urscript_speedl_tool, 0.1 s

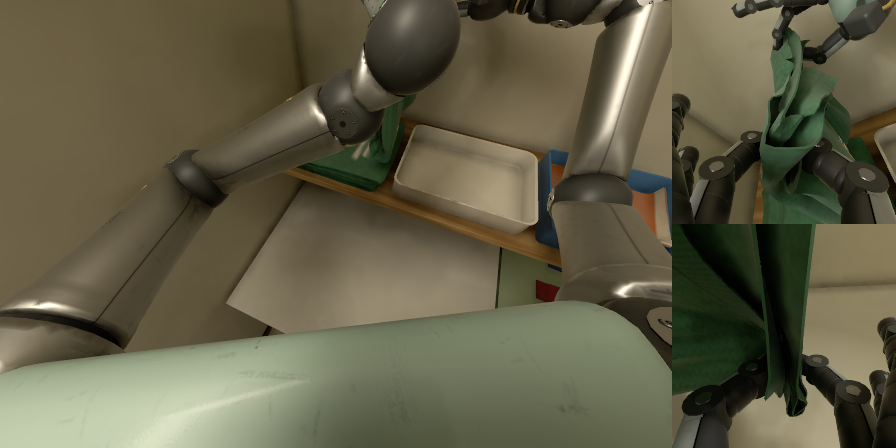R 188 142 628, -78 7 62, -7 -100 3, 0, tips 0 -11 145, 23 78 145, 0 8 148, -23 78 145. L 113 146 457, 21 23 95, 71 64 -31, 1, tips 0 12 145, 23 -78 145, 0 -7 148, -23 -78 145. Base. Head -6 59. Camera 1653, 0 86 52, 100 0 0

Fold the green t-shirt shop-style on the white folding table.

speedl(in_tool([0.000, 0.000, 0.000, 0.00, 0.00, 0.00]), a=5) # right
rq_move(255) # right
set_thumb([0.000, 0.000, 0.000]) # right
set_index([0.000, 0.000, 0.000]) # right
set_middle([0.000, 0.000, 0.000]) # right
set_ring([0.000, 0.000, 0.000]) # right
speedl(in_tool([0.000, 0.000, 0.000, 0.00, 0.00, 0.00]), a=5) # left
rq_move(255) # left
set_thumb([0.000, 0.000, 0.000]) # left
set_index([0.000, 0.000, 0.000]) # left
set_middle([0.000, 0.000, 0.000]) # left
set_ring([0.000, 0.000, 0.000]) # left
set_base([0.000, 0.000, 0.00])
set_head([0.00, 0.00])
